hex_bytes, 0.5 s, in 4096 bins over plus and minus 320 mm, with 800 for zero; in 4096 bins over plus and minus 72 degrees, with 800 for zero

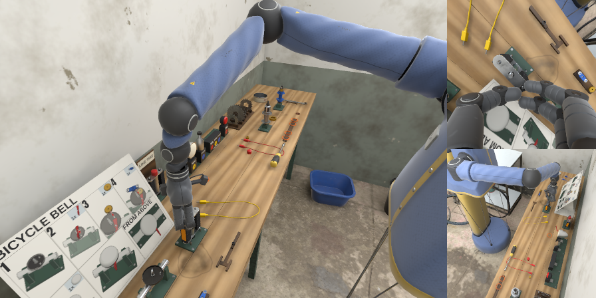R -116 623 560, 0 100 0, 32 0 -95, 0, tips 0 -12 159, 15 14 161, -15 6 157. Base. Camera 736, 1 54 84, 100 -2 0

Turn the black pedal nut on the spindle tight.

8037F98007FB7FE939FFF800800800800800800800800800800800800
